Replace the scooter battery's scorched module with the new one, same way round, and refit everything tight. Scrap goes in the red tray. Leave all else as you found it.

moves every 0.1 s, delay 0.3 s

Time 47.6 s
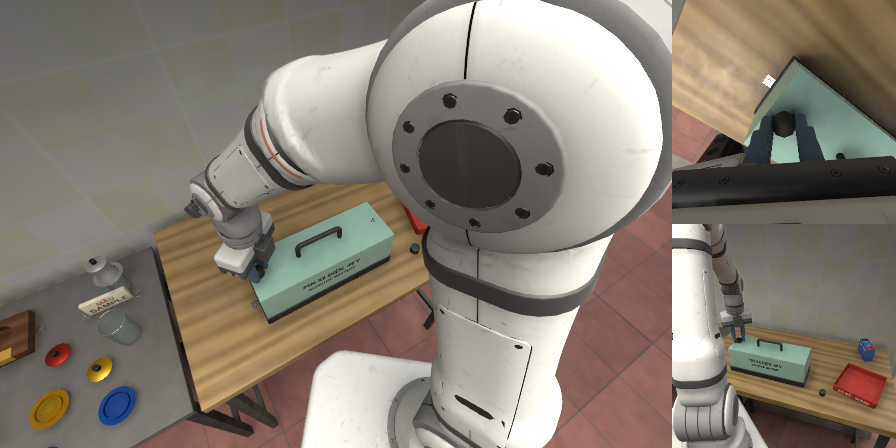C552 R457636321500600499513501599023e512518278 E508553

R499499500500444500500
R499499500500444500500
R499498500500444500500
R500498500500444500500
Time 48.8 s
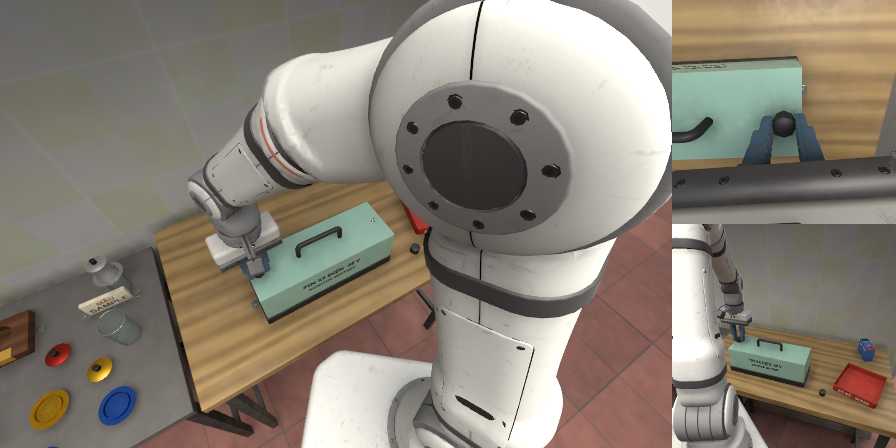C552 R457635322500600500420500440023e513518277 E508553

R500495500
R500488500
R500481500
R501477500
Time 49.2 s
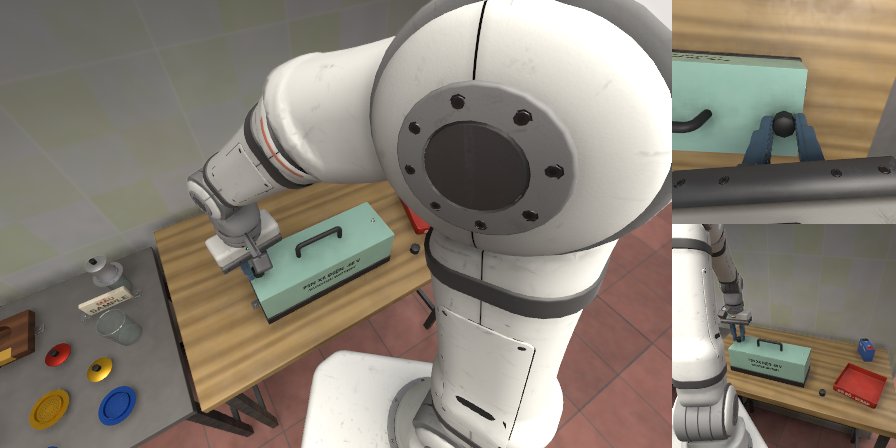C552 R457635321501600500421500438023e513518277 E508553

R500477500
R499481499500502500500
R494492496500508500500
R488504493500516500500
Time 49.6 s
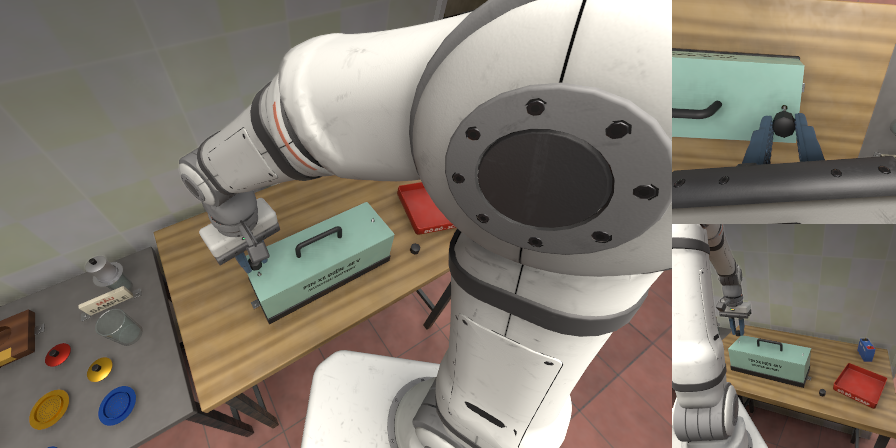C552 R457627322500600500421500439023e516516275 E508553

R479517489500524500500
R473526485500530500500
R470533483500533501500
R469538483500533501500
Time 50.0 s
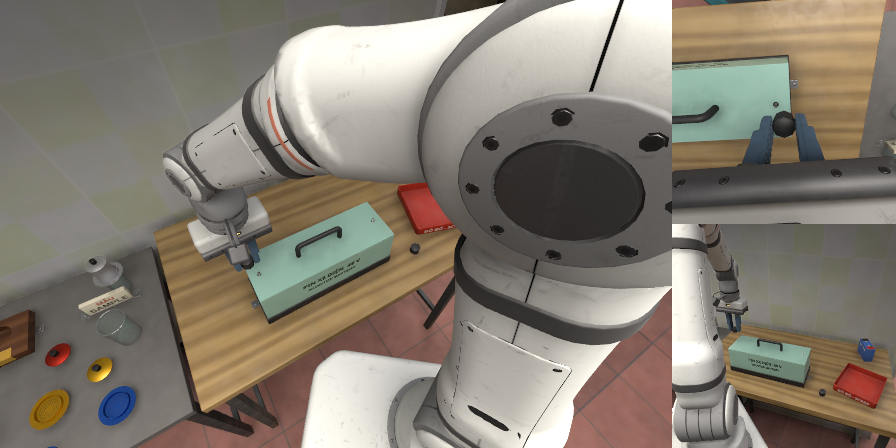C552 R453625319500600500412500453023e517516273 E508553

R473543485500533501500
R478546488500533501500
R486545492500532501500
R492542496500529500500
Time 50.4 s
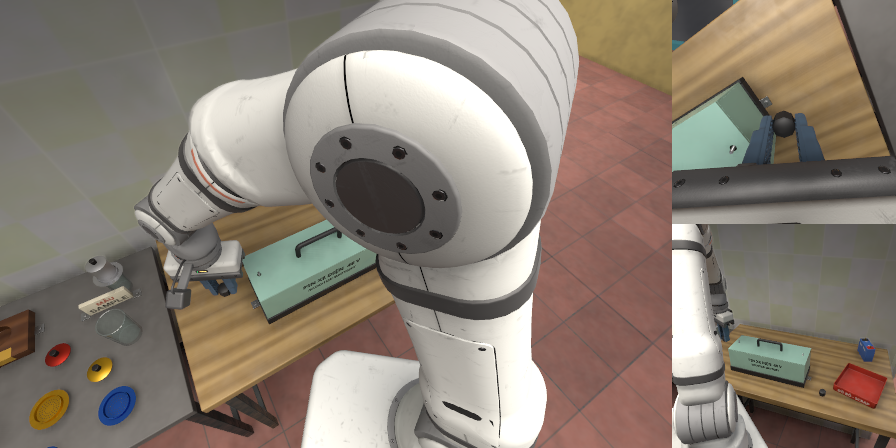C552 R439642312501600500400501505023e500522279 E508553

R497532498500520500500
R499522499500510500500
R500514500500504501500
R500510500
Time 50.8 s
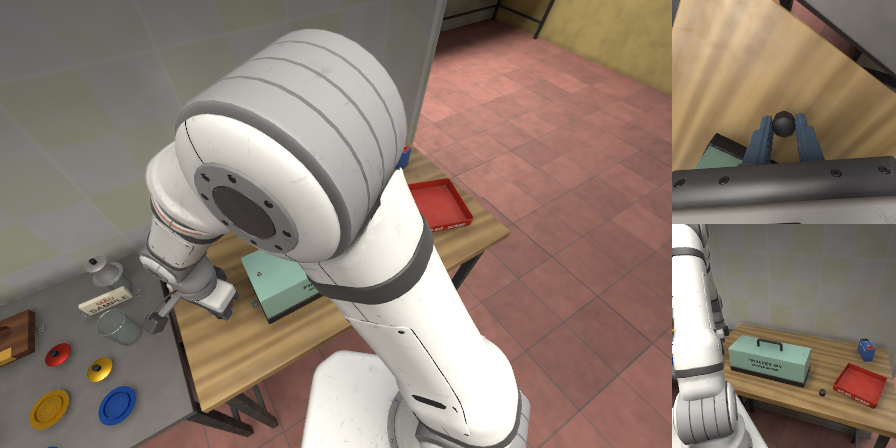C552 R435660309501600500410501544023e487529283 E508553

hold
hold
hold
R500500500
